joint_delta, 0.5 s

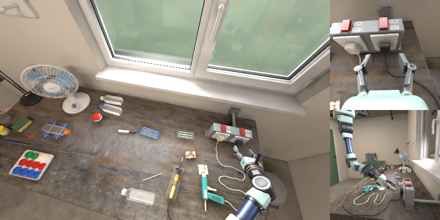R joints 84 7 84 42 -49 128, 175 -519 109, 57 -60 -55, -73 -68 -2, 69. Torso joints 417. Base. Camera 258 -38 846, 45 -30 -84, -55 -84 0

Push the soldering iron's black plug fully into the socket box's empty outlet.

R528459620484424537508 B500500500
